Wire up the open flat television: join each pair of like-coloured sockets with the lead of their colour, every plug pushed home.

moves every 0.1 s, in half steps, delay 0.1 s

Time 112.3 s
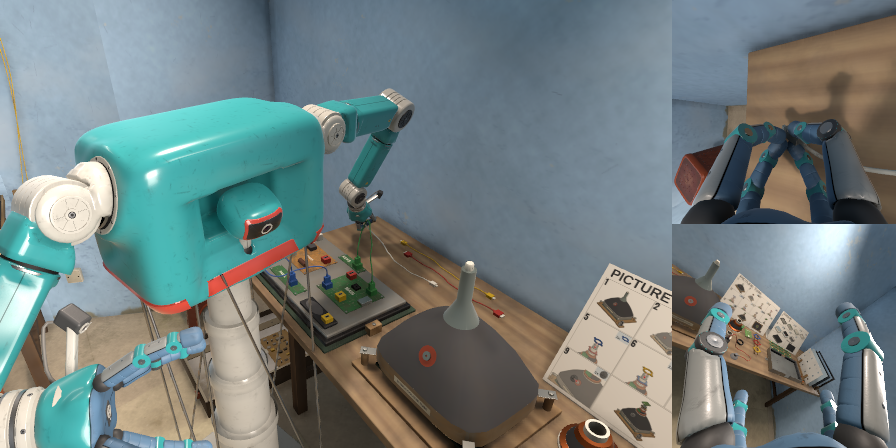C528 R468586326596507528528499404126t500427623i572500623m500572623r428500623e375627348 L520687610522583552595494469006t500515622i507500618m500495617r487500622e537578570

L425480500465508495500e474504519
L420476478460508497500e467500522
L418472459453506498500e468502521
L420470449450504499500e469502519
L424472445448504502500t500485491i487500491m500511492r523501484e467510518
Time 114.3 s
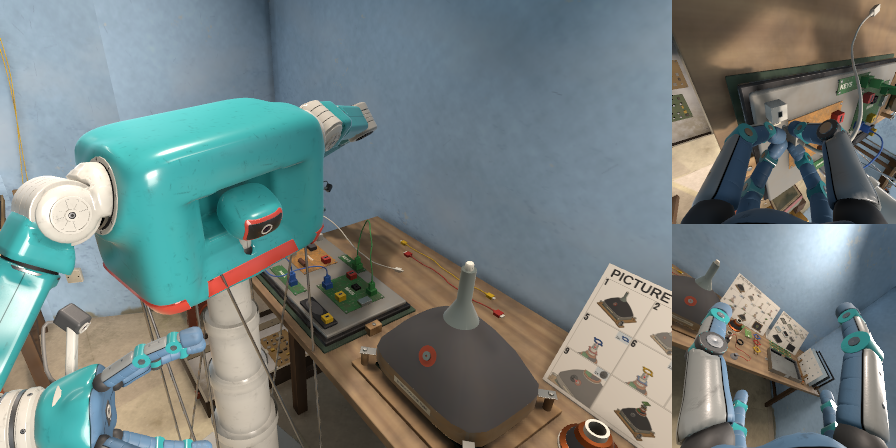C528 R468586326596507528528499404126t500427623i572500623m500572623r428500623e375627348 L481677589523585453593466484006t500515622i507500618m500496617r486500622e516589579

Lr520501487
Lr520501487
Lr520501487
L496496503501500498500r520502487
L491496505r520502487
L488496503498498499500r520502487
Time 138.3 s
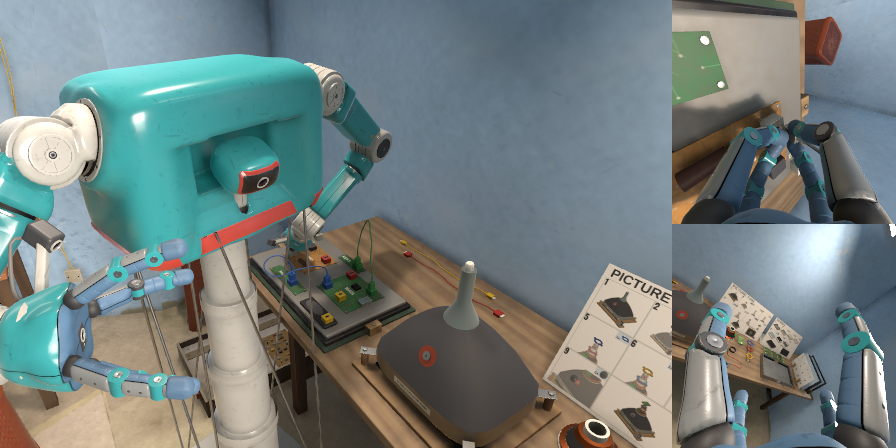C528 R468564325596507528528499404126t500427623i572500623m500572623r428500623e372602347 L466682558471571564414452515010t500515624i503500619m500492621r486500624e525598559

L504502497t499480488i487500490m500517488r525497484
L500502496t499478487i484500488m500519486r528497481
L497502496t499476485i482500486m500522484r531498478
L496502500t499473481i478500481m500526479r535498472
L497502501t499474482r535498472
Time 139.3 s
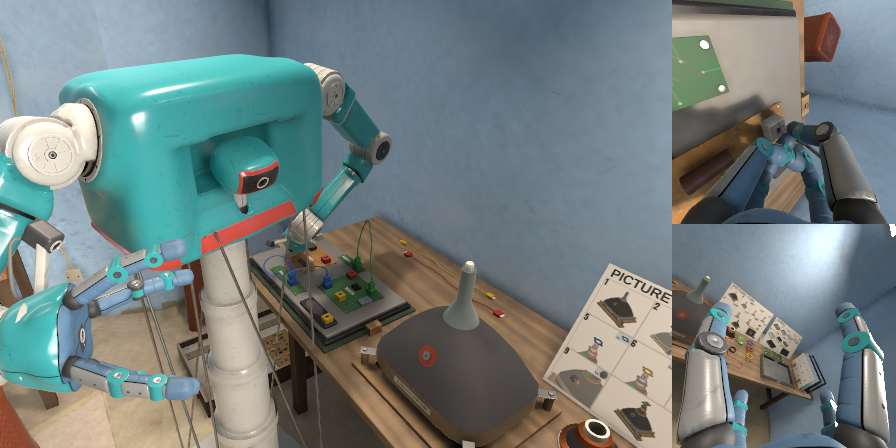C528 R468564325596507528528499404126t500427623i572500623m500572623r428500623e372602347 L466682557472570565414451516000t500513623i482500602m500505614r486500624e524600558

Lt499478487i509500509m500507494r531498478
Lt499479487r530498479
Lt499480488i510500510m500506495r530498480
L501508503499498497500m500505495r529498481
L501512503500498496500r528498481
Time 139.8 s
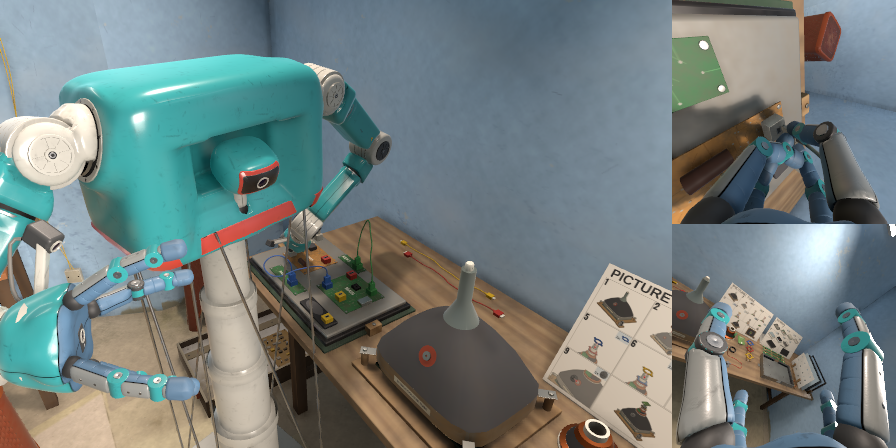C528 R468564325596507528528499404126t500427623i572500623m500572623r428500623e372602347 L466682557472570565414452516000t500514623i484500604m500503615r486500624e524600558

L504514502501496494500t499481489r528498482
L503518504501496494500r528498482
L502520505499496493500t500480488r529500481
L501514507501496494500
L500510504
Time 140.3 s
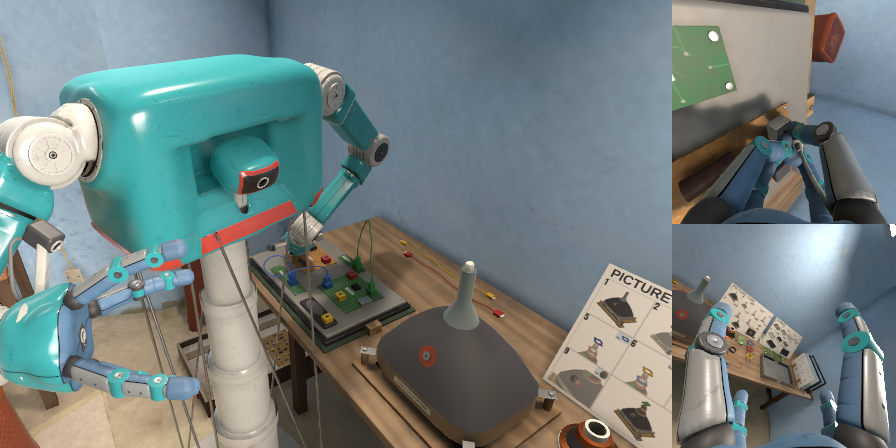C528 R468564326596507528528499404126t500427623i572500623m500572623r428500623e372602347 L466685558474571566411456512000t500513623i485500605m500503615r486500624e523601558

Lt500482489i509500508m500505495r527500482
L501506498t500481489i508500508m500506495r528500482
Lt500480489i507500507m500508494r530500481
L501500498t500479488i506500506m500509493r530500480
L501494498
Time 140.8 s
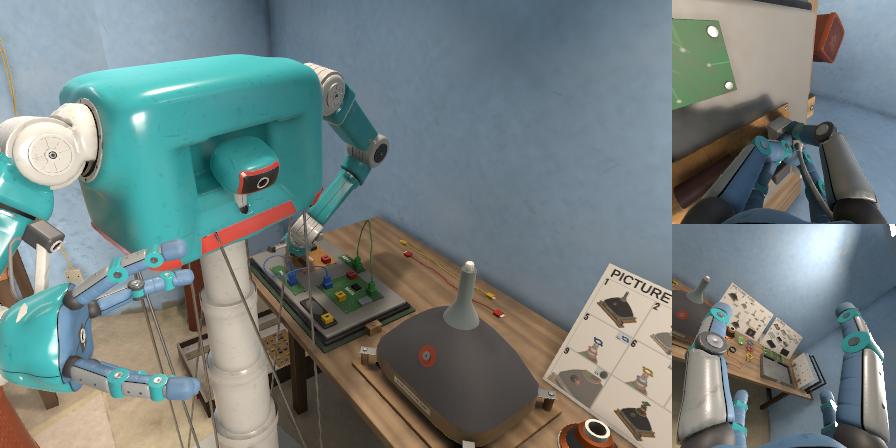C528 R468564325596507528528499404126t500427623i572500623m500572623r428500623e372602347 L466685558473570566411456511000t500513624i485500606m500502616r485500624e523601558

L501494498t500480488i507500507m500508494r529500481
Lt500482489i509500508m500506495r528500483
L501496498t500483490m500504496r526500484
Lt500487493i514500511m500500499r521500489
L500498500t500492497i519500514m500493504r513500494
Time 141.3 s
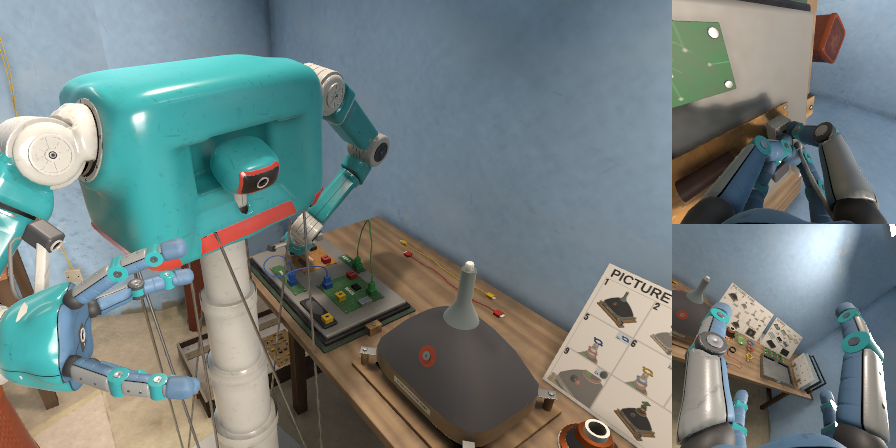C528 R468564326596507528528499404126t500427623i572500623m500572623r428500623e372602347 L466685558474571566411456511000t500513624i487500607m500501617r485500625e523601558

Lt500493497i519500514m500493504r512500495
Li516500512m500497502r513500494
Lt500491496m500497501
Lr513500494
Lt500492496i515500511m500497501r512500494
hold
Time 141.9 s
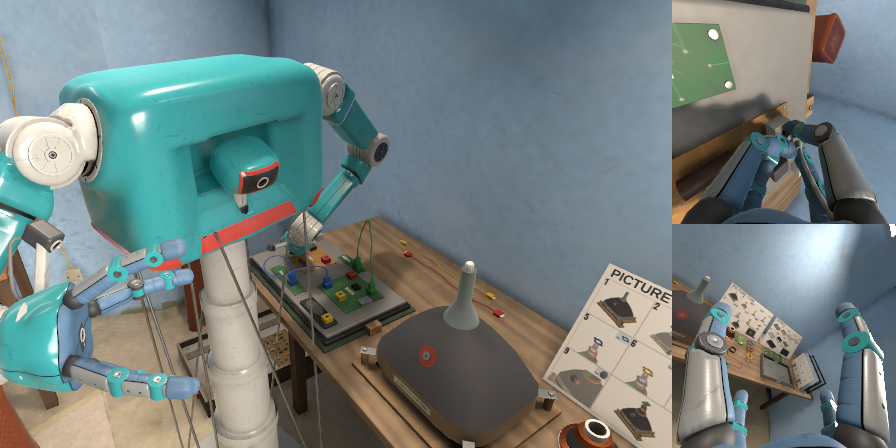C528 R468564325596507528528499404126t500427623i572500623m500572623r428500623e372602347 L466684558474571566411456511005t500514625i491500610m500497619r484500625e523600558

Li516500511m500496502r511500495
hold
hold
hold
Li514500510m500498501r512500494
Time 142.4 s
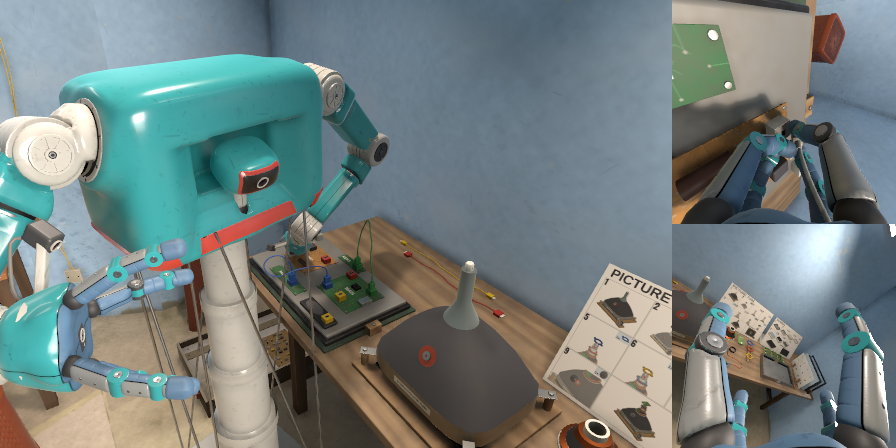C528 R468564325596507528528499404126t500427623i572500623m500572623r428500623e372602347 L466684558474571566411456511005t500515625i492500611m500496619r484500625e523600558

Lr513500494
Li513500510
Lt500491496
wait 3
Lt500492496i514500510
Li514500511m500497502r512500495
Lt500493497i515500511r511500495
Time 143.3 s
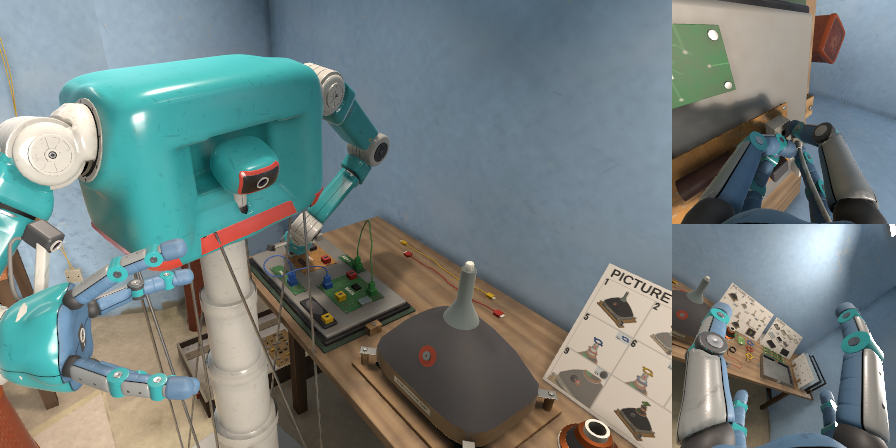C528 R468564325596507528528499404126t500427623i572500623m500572623r428500623e372602347 L466684558474571566411456511005t500514625i492500611m500496619r484500625e523600558

hold
Lm500496502
Lt500493497r510500496
Lt500494497i516500511m500495502r509500496
Lm500495503
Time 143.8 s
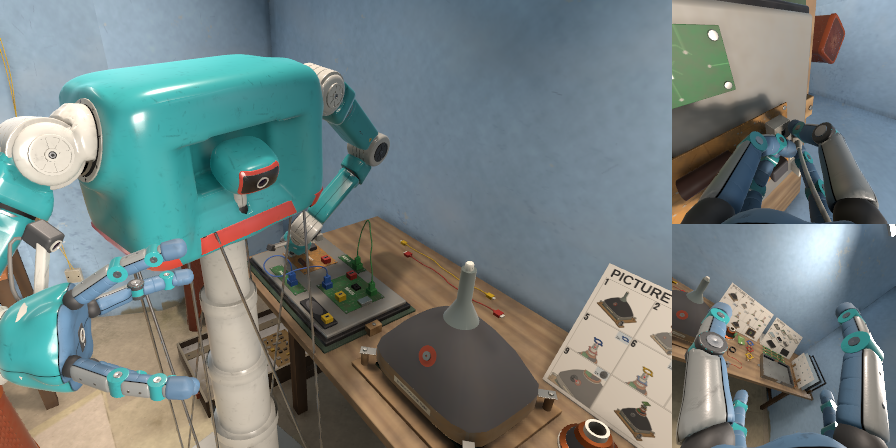C528 R468564325596507528528499404126t500427623i572500623m500572623r428500623e372602347 L466684558474571566411456511006t500515625i492500611m500496619r484500626e523600558

Lm500494503
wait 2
Lm500495502
hold
Lm500496502r510500496
L502500501t500493497i515500511r511500495
L504484502500498500500m500497502
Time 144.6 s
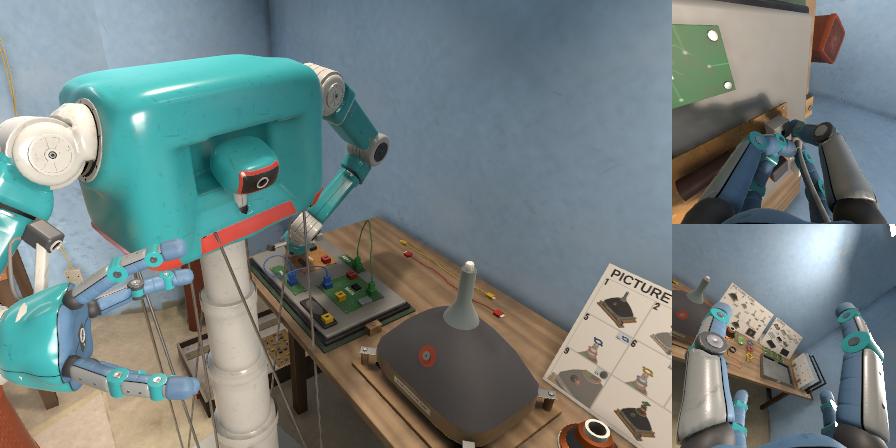C528 R468564325596507528528499404126t500427623i572500623m500572623r428500623e372602347 L466684558474571566411456511006t500515625i492500611m500495619r484500626e523600558

L505462503501496503500
L522448510495488506500r510500496
L548446520483478508500m500501499r509500496
L567460527472474503500t500494498i504500502
L575480528467474495500r508500497
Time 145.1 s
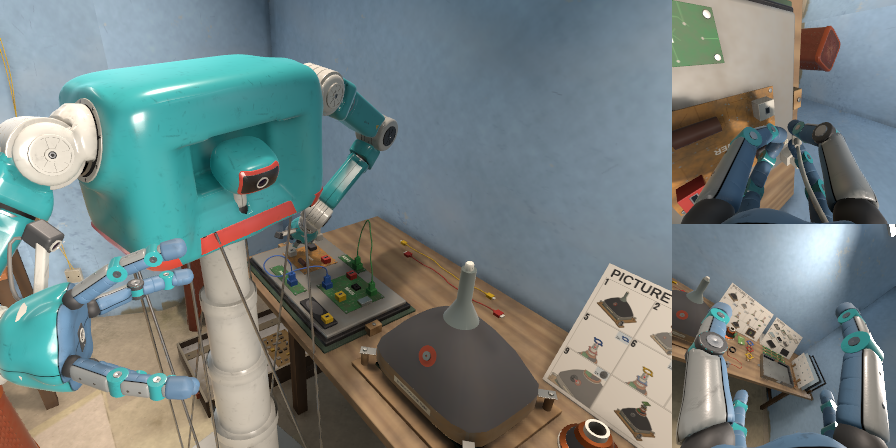C528 R468564325596507528528499404126t500427623i572500623m500572623r428500623e372602347 L473674560464575555412454505011t500515625i506500622m500490622r484500625e533580566

L583498526463476489500
L591510523463476485500m500500501
L597516519465478481500
L594520515465480479500
L593524513465480477500
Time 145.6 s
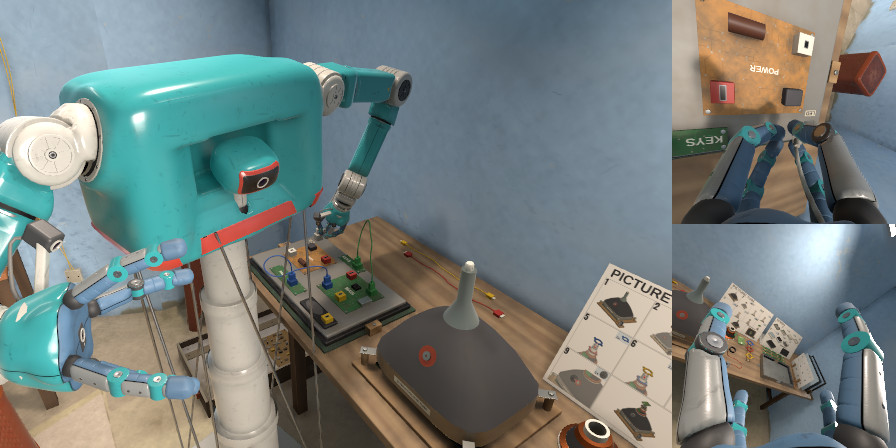C528 R468564326596507528528499404126t500427623i572500623m500572623r428500623e372602347 L498676566466592520406466498012t500514625i508500622m500490623r484500626e538558569

L594524511465480475500
L591524507468482474500
L591526507469482472500
L584524504471482469500i501500501e463524522
L579522502474482466500e459530523
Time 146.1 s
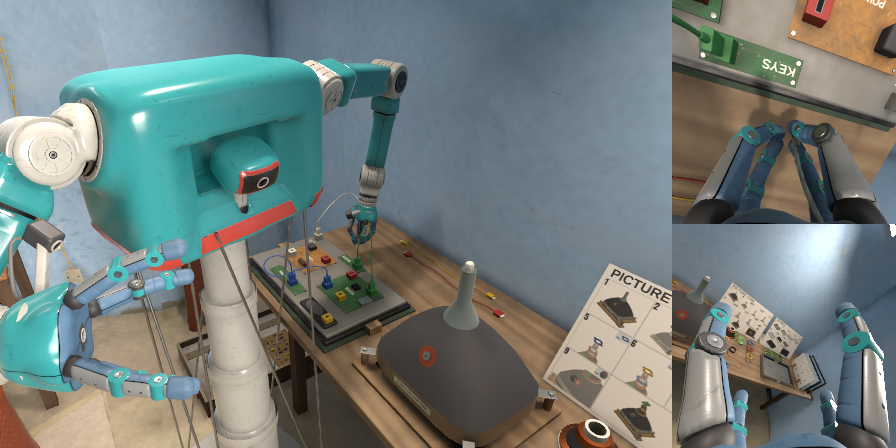C528 R468564325596507528528499404126t500427623i572500623m500572623r428500623e372602347 L524683568490598486401488488011t500514625i508500622m500490623r484500626e532559573

L573518499477482465500e451534524
L563516498479480464500e442536524
L555514499482480463500e434542524
L549514499485480462500e432548519
L541512497487480461500e432552512
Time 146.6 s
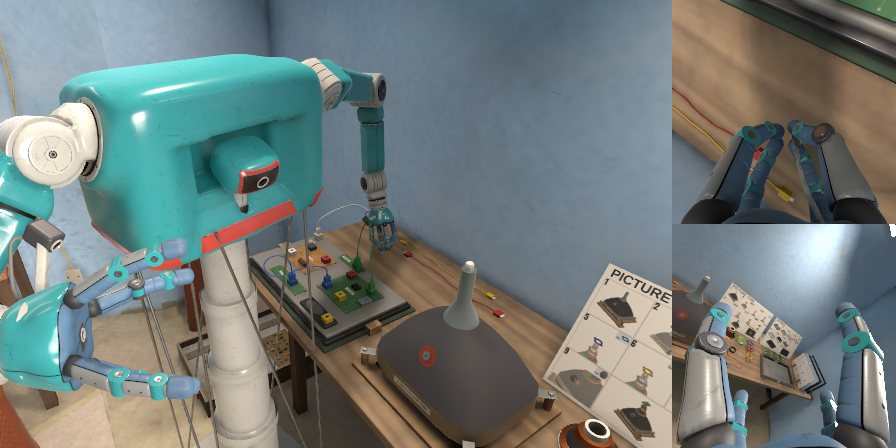C528 R468564326596507528528499404126t500427623i572500623m500572623r428500623e372602347 L543688567527591468406517471011t500514625i509500623m500490623r484500626e516570579

L536512495487480461500e427556505
L529514494489478462500e424562497
L525514494494476462500e428566488
L519516493495476463500e431570479
L512518493497476463500e435572469
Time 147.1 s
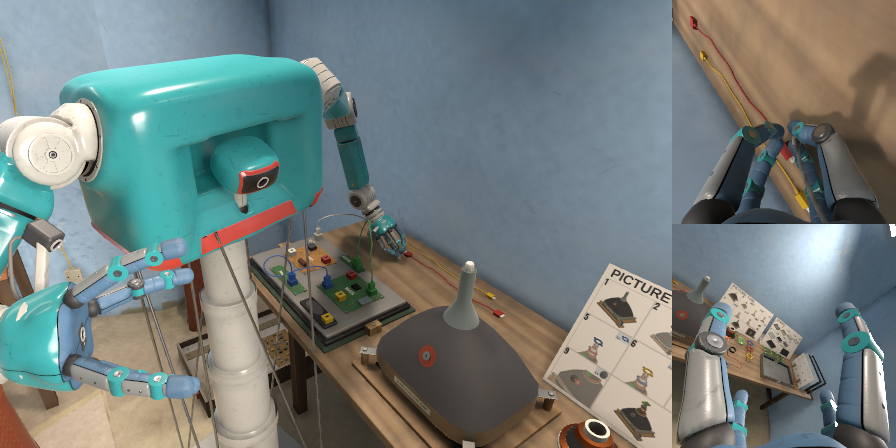C528 R468564326596507528528499404126t500427623i572500623m500572623r428500623e372602347 L553692566564571470426545450011t500514625i509500623m500490623r484500626e497587577

L504516495500478471500e449562467
L499512497501482478500e463546471
L497508496501488487500e480528482
Le493512492
hold
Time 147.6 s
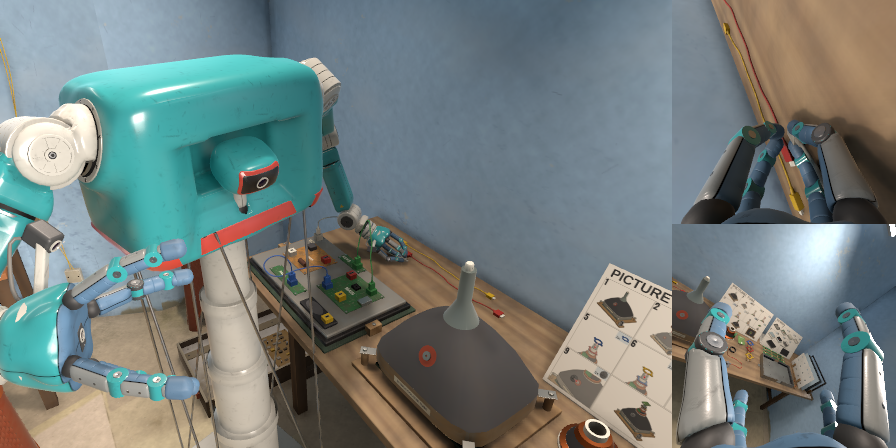C528 R468564325596507528528499404126t500427623i572500623m500572623r428500623e372602347 L554695565581555482446559440011t500514625i509500623m500490623r484500626e488597571

hold
Lt500495498r507500498
Lt500498499r503500499
Lt500501500m500499500r499500500
Lt500502500i502500500m500498500r498500500
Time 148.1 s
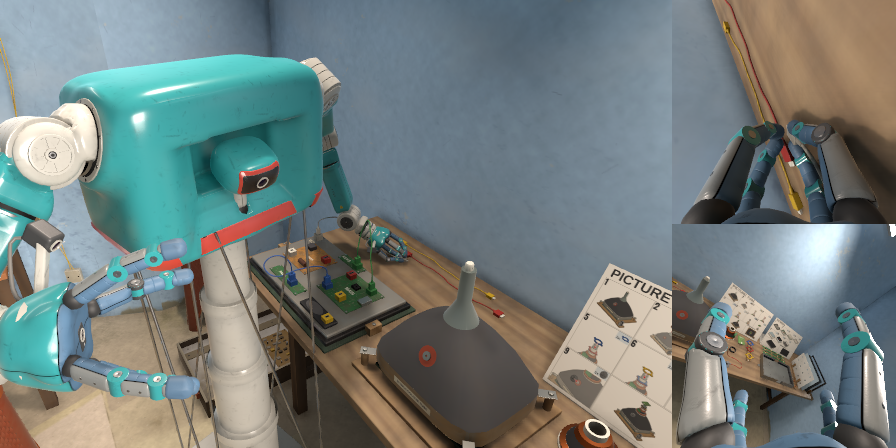C528 R468564326596507528528499404126t500427623i572500623m500572623r428500623e372602347 L554695565581556481446559440012t500515625i509500623m500490623r483500626e488597571

Lt500503500i504500500m500496500r497500500
Lt500504499i505500500m500495500r496500499
Lt500508498i512500500m500489500r491500498
Lt500509498i513500500m500489500r489500497
Lt500507499r489500498
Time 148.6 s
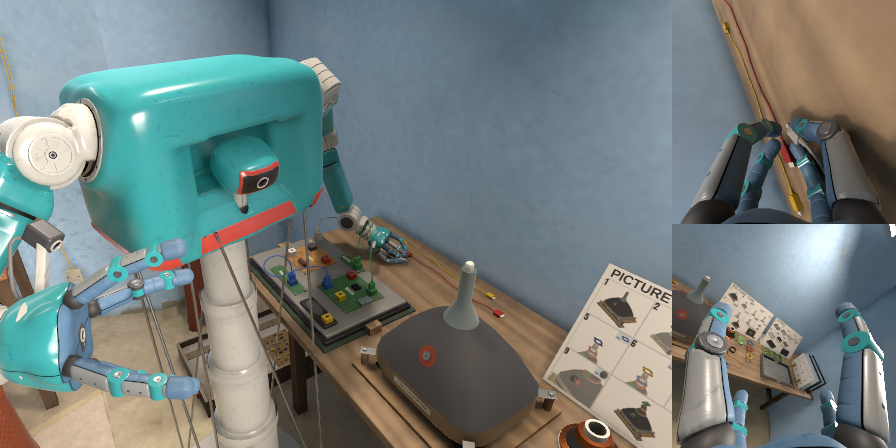C528 R468564325596507528528499404126t500427623i572500623m500572623r428500623e372602347 L554695565581555481446559440025t500521624i516500623m500483623r480500624e488597571

Lr490500499
Lt500503500r491500500
Lr491500501
Lr490500502
Lt500495498i491500497m500508497r502500500
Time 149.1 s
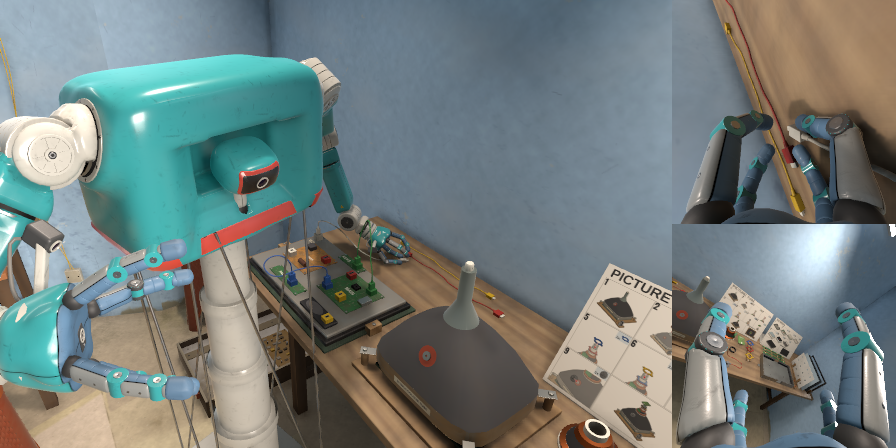C528 R468564325596507528528499404126t500427623i572500623m500572623r428500623e372602347 L554695565581555481446559440036t500525622i524500623m500476623r477500620e488597571

Lt500488495i482500492m500518492r512500496
Lt500481492i473500486m500526486r522500490
L500498500499496502500t500504503i507500503m500493503r495500504
L503494499499492502500
hold
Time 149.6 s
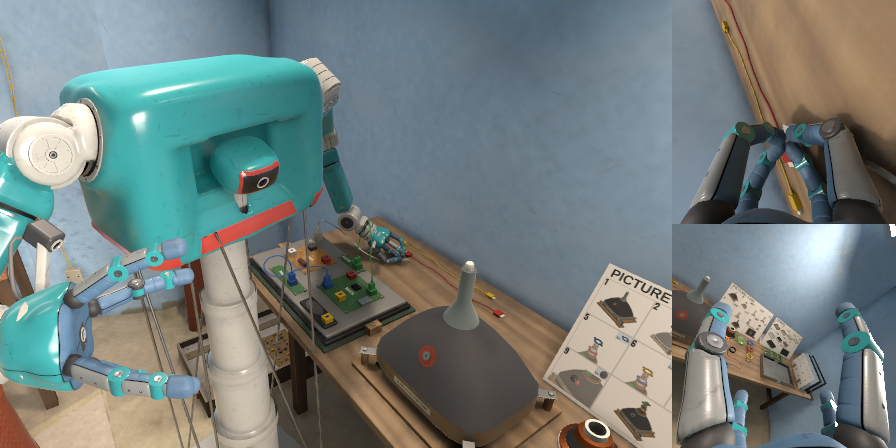C528 R468564326596507528528499404126t500427623i572500623m500572623r428500623e372602347 L554695565581556483446558439014t500516620i512500619m500489618r486500619e487596571

hold
Lt500501500
L503498499500496500500
L505496498500490500500r497500501
L506496496499484502500r497500500
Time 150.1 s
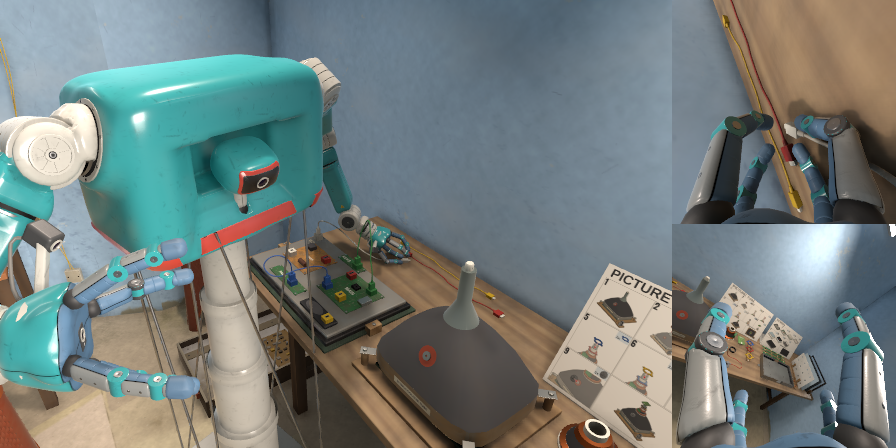C528 R468564326596507528528499404126t500427623i572500623m500572623r428500623e372602347 L555695565581556486449558437035t500524623i524500623m500476623r477500623e485597571

L508496497501484503500
L508500497502488501500r499500500
L507504499
L505504498
L503504499r499500500
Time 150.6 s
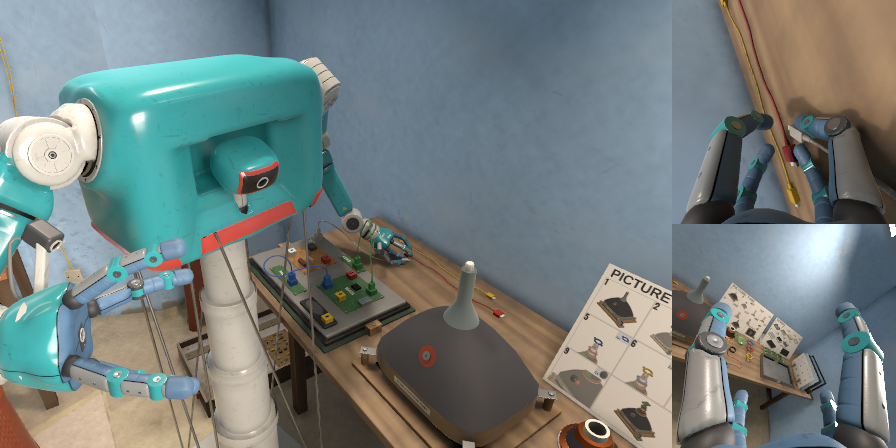C528 R467564325596507528528499404126t500427623i572500623m500572623r428500623e372602347 L556695565582557495455558433035t500524623i524500623m500476623r476500623e482599569

hold
Lt500501500
Lr497500501
Lt500492501i491500500m500509500r506500501
L500504496t500489501i487500500m500512500r510500501
L500504496t500488500i487500500m500513500r511500501
L499504497t500493496i490500495m500510495r509500496
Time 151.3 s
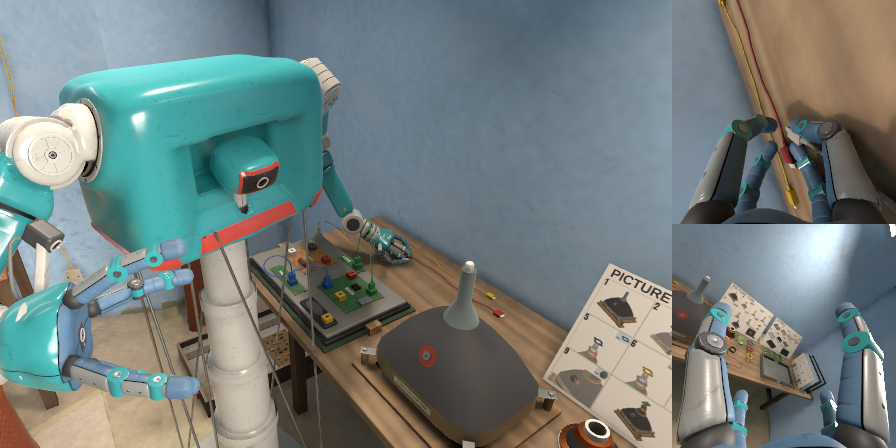C528 R468564326596507528528499404126t500427623i572500623m500572623r428500623e372602347 L556696565582557495455558432017t500516624i515500624m500485624r484500624e482600569

L501504498t500482487i475500482m500525482r526500482
L501506498t500471476i466500466m500534466r538500464
Lt500469473i468500466m500531466r539500460
Lt500470475i471500470m500530469
Lt500471476i472500471m500529470
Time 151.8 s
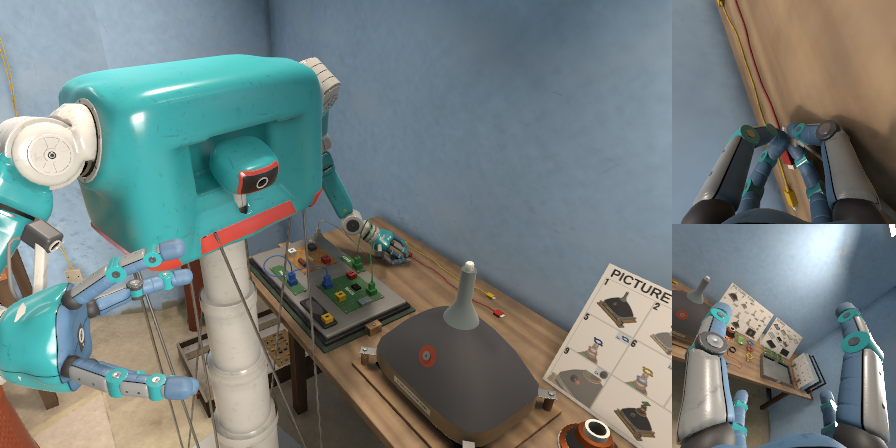C528 R467564325596507528528499404126t500427623i572500623m500572623r428500623e372602347 L556696565582557495455559433005t500513621i504500616m500495617r486500622e482600568

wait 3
R502492501 L501500498
R502480501e498482499 L501488498e509486500
R502464501e497464501 L501470498e513466501
R499454502e496454498 L500452500t500473480i474500475m500528474r537500464e509452504
R497450501e497454496 L500448500t500478486i479500483m500522482r532500473e503450508
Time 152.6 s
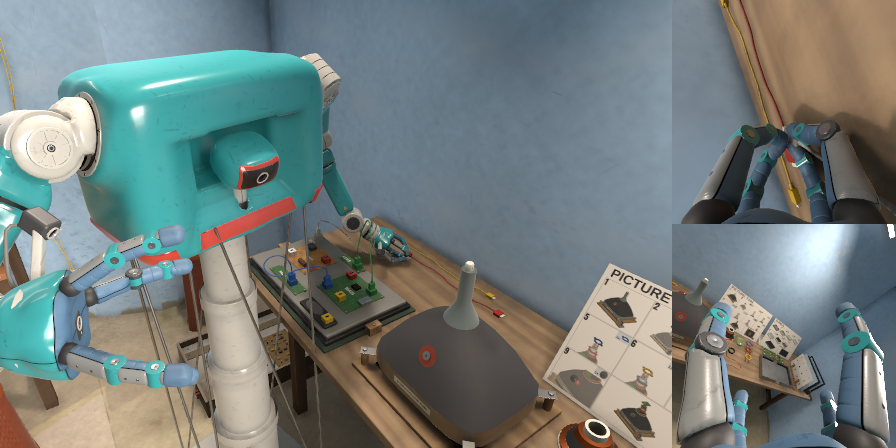C528 R468558326596507528528499404126t500427623i572500623m500572623r428500623e371595346 L557692564582557495455558432005t500513621i504500616m500495617r486500622e484593569

R498454499e499458497 L500454500t500484490i486500490m500516489r526500481e504454506
R500458500e500460500 L500458500t500488494i491500494m500510494r521500486e505458503
R502462501e499462502 L500460500m500511493e506460501
R500468500e497464505 L500466500e512464497
R500482500e498478508 L500482500e515478496
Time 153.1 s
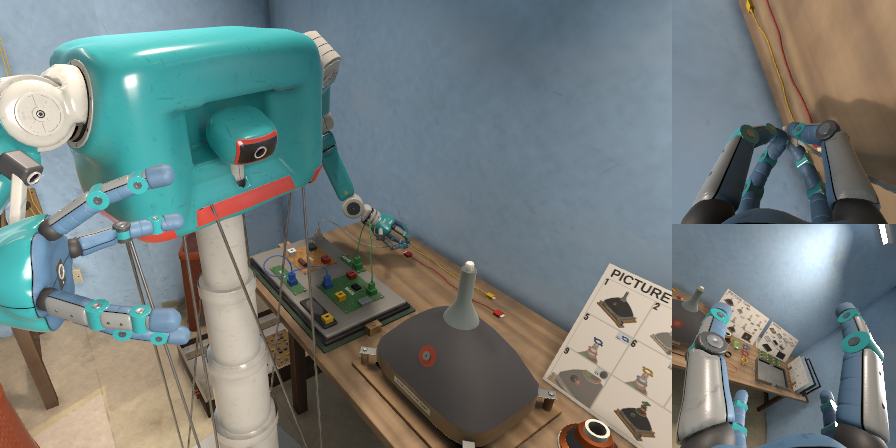C528 R468547326596507528528499404126t500427623i572500623m500572623r428500623e371584346 L556680564582557495455558432007t500514622i505500617m500494618r486500622e485582570

hold
hold
hold
hold
hold
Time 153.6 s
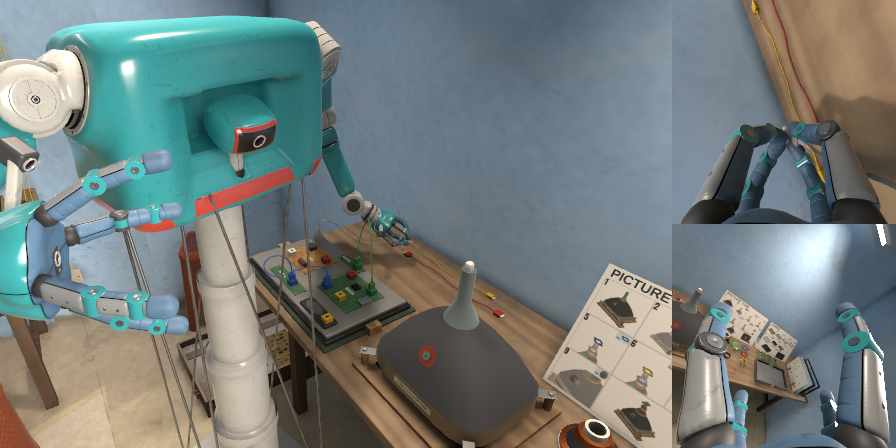C528 R468545326596507528528499404126t500427623i572500623m500572623r428500623e371583347 L557679564582557494455558432007t500514622i505500617m500494618r486500622e486581569

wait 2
L491496505497508507500
L482494511493516514500
R499498502 L469496519492522527500
L460498519492528536500
L455498516494530541500t500485491i487500491m500514490r523500484
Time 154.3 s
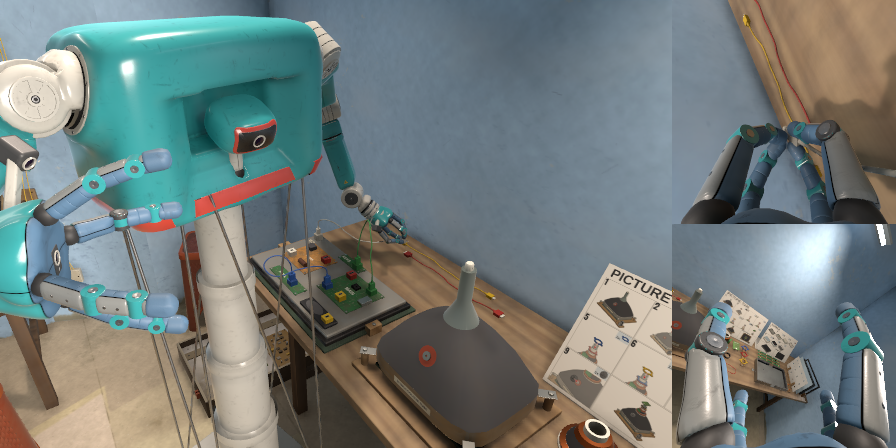C528 R468545326596507528528499404126t500427623i572500623m500572623r428500623e371583347 L551678567571568481438547437007t500514622i505500617m500494618r486500622e495571576

L451500510497526545500t500486492i490500493m500512492r521500486
L449500505500524547500t500485491i487500491m500514490r523500483
L445500501503524546500t500486492i488500492m500513491r523500485
L441500499507522545500t500483490i485500489m500516488r526500481
L435498496511520547500t500485492i488500491m500514490r524500484
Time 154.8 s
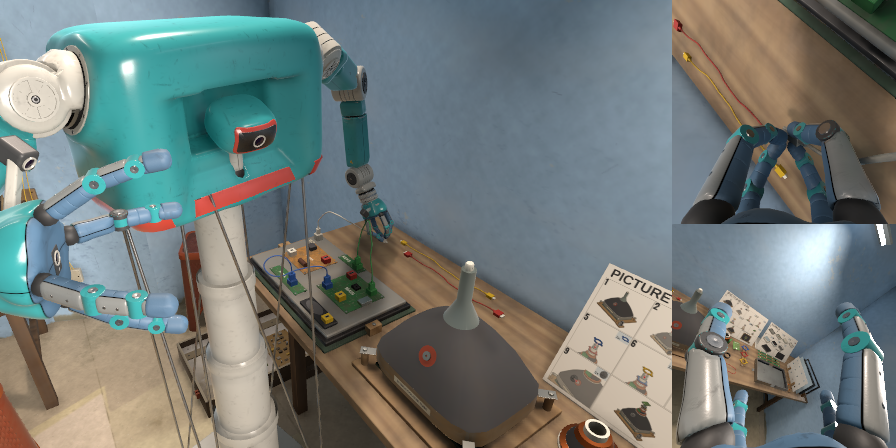C528 R468546326596507528528499404126t500427623i572500623m500572623r428500623e371583347 L536680568530590469412514455007t500514622i505500617m500494618r486500622e515559577

L431496492514520546500t500482489i483500487m500518486r528500479
L425494487515520544500t500479486i480500483m500522482r531500474
L416492485519522544500t500476483i477500479m500525478r535500470
L410488484523522541500t500474480i474500474m500528473r537500464
L402486483526522539500t500472478i472500470m500530469r540500459
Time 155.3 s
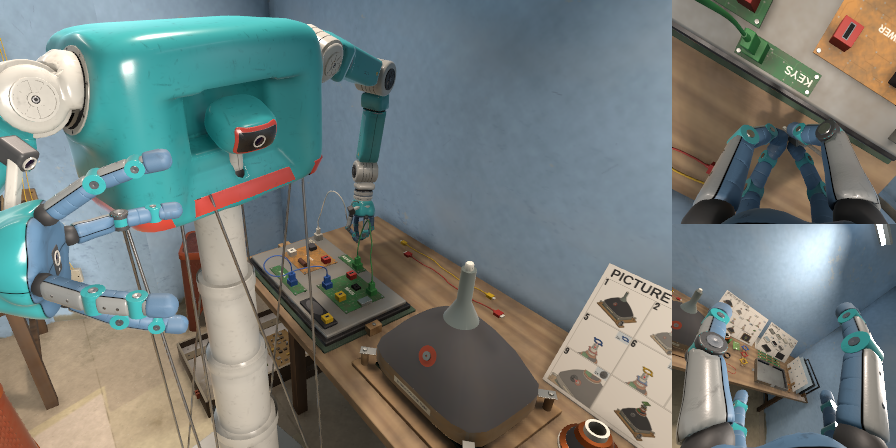C528 R468546326596507528528499404126t500427623i572500623m500572623r428500623e371583347 L514679566485597482406480472005t500513621i504500617m500494617r486500622e532555569

L395484479527524537500t500474481i474500474m500528473r538500463
L392480476529526533500t500474480i473500473m500528472r538500462
L392480476530528530500t500472478i472500471m500530470r540500459
L390482475533532524500t500474481i474500474m500528473r538500463
L397486474532536517500t500477484i477500479m500525478r536500468
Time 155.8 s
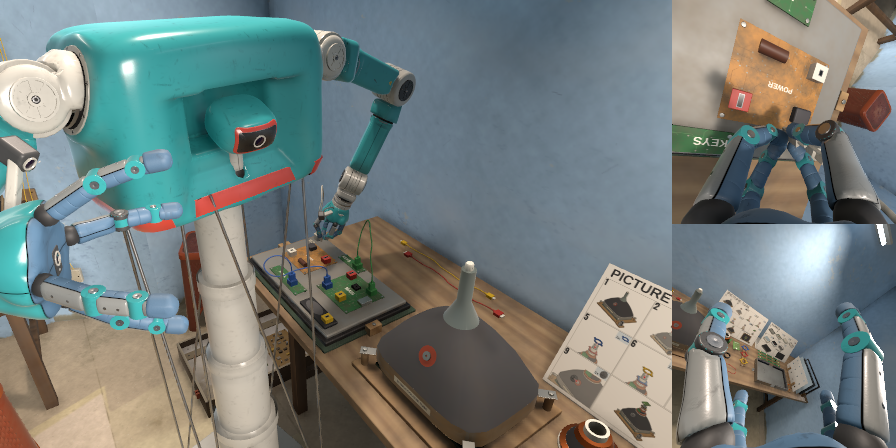C528 R468546326596507528528499404126t500427623i572500623m500572623r428500623e371583347 L485674561455588515411457486005t500513621i503500617m500495617r486500622e538564561

L415496478528540502500t500482489i483500486m500519485r530500476
L441506485519540487500t500488494i490500493m500512492r523500484
L468510489511532481500t500489495i491500494m500511493r522500485e462558482
L486510493504522482500
L496506498501512489500
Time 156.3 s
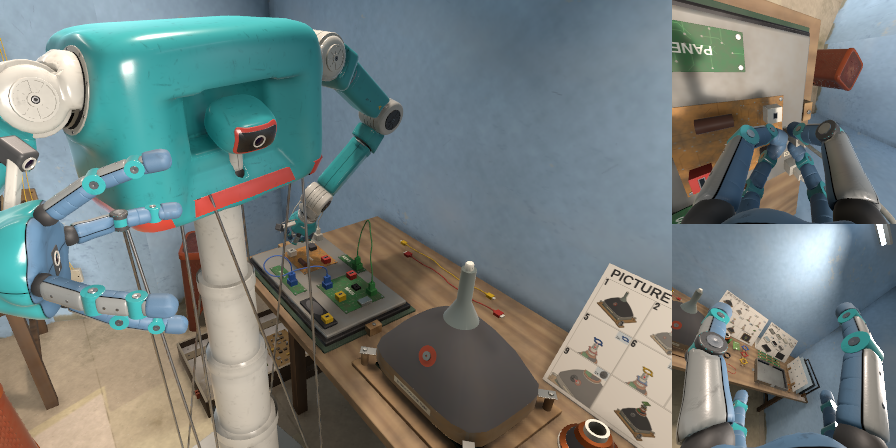C528 R468545326596507528528499404126t500427623i572500623m500572623r428500623e371583347 L468675556470584545407463508008t500514622i504500617m500494618r486500622e529580556

Lt500487492
hold
hold
L500500500
L498504499504500502500
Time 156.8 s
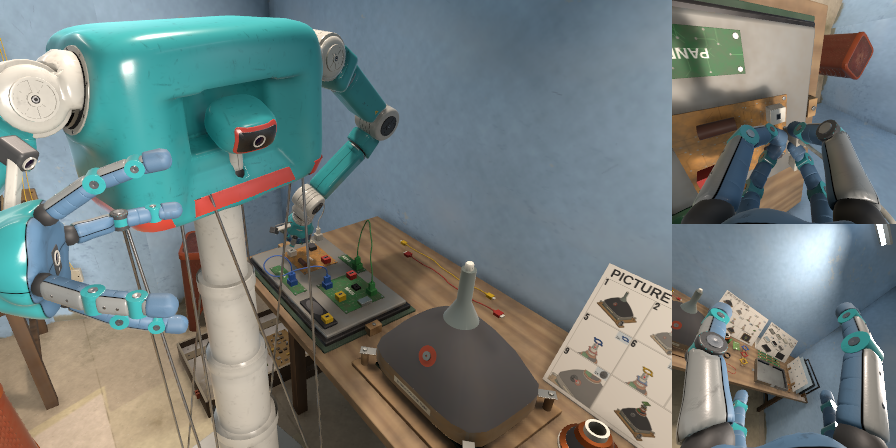C528 R468546326596507528528499404126t500427623i572500623m500572623r428500623e371583347 L468676556474585546407466511008t500514622i504500617m500494618r486500622e528581556

L498506499
L497506501503498504500
L496508500505498504500
L496508498
L496506498504500502500
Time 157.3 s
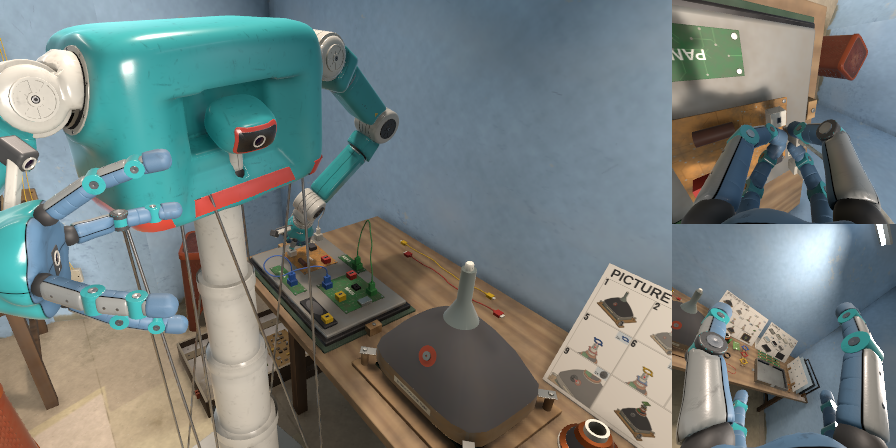C528 R468546326596507528528499404126t500427623i572500623m500572623r428500623e371583347 L467678556472583549407463509008t500514622i504500617m500494618r486500622e528583554

L498508499505500503500
L498508499
L498506499503500504500
L497506501503498504500
L499504502
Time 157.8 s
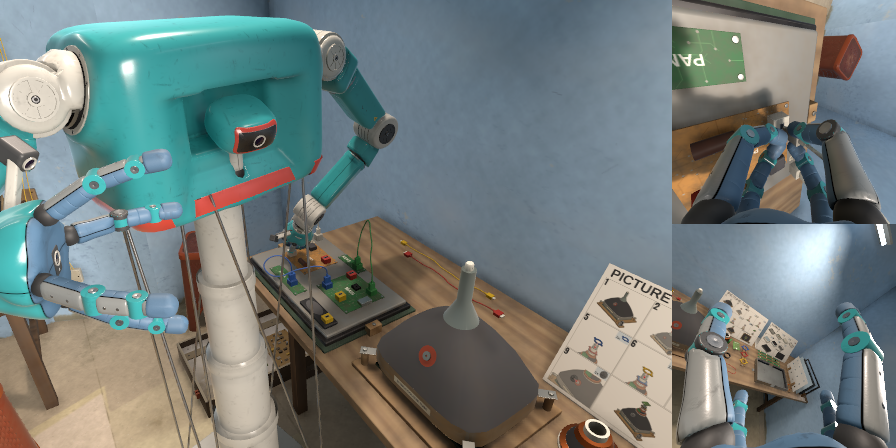C528 R468546326596507528528499404126t500427623i572500623m500572623r428500623e371583347 L466680556470580551408461507008t500514622i504500617m500494618r486500622e527586552

L500502504
L501502507
L501504507
L500504504
L499502502
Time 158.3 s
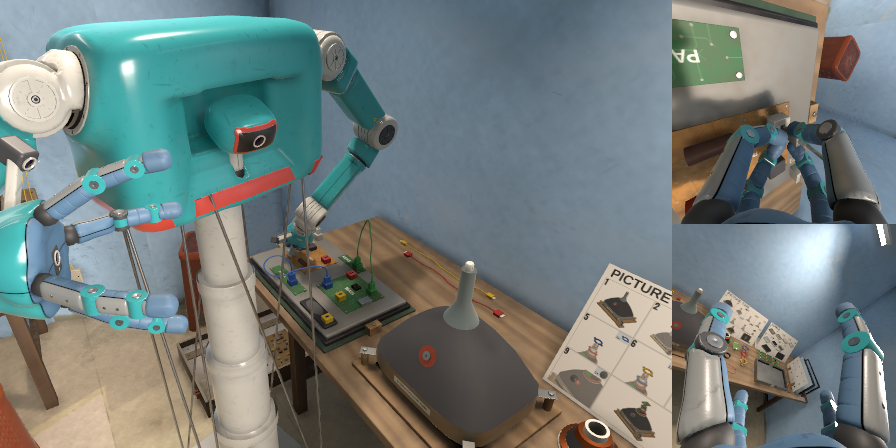C528 R468546326596507528528499404126t500427623i572500623m500572623r428500623e371583347 L467682557469580551408460507008t500514622i504500617m500494618r486500622e527586552

L500502504
L502504505
L502504505
L500498500t500482489i484500487m500518486r527501479
L499496497t500482490r527501480
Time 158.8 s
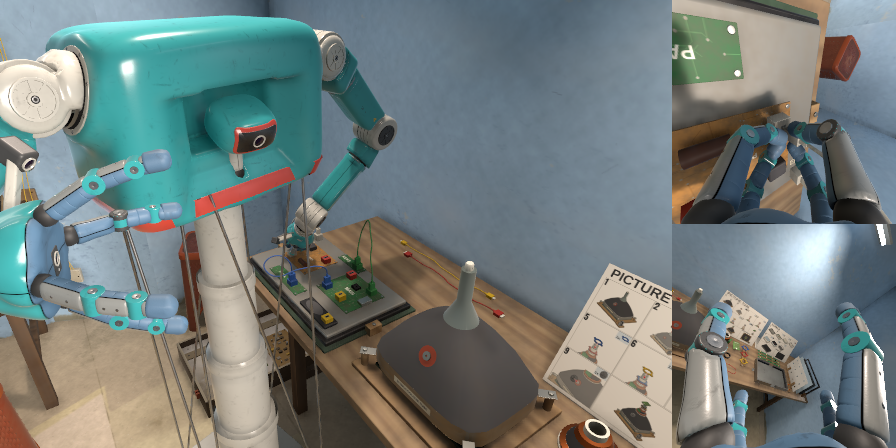C528 R468546325596507528528499404126t500427623i572500623m500572623r428500623e371583347 L467683558469580551409460507008t500515622i504500617m500494618r486500621e527586552

Lr527501480
Li484500488m500518487r527501480
hold
hold
L499500502501506498500t500487494i491500494m500512493r521501486
